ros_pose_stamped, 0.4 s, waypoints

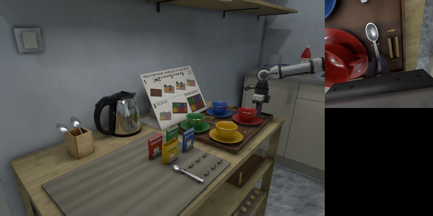R 713 -142 32, 0 0 -100, 36 -93 0, 10. Base. Camera 10 827 461, 83 -44 -34, -47 -88 -1
pose: {position: {x: 0.7133, y: -0.1423, z: 0.0324}, orientation: {x: -0.983, y: -0.181, z: 0.001, w: 0.001}}
gripper: {position: 0.0103}
base: {forward: 0.0000, left: 0.0000, turn_left: 0.000}

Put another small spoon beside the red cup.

pose: {position: {x: 0.7132, y: -0.1423, z: 0.0264}, orientation: {x: -0.983, y: -0.181, z: 0.000, w: 0.001}}
gripper: {position: 0.0253}
base: {forward: -0.0001, left: 0.0001, turn_left: 0.000}
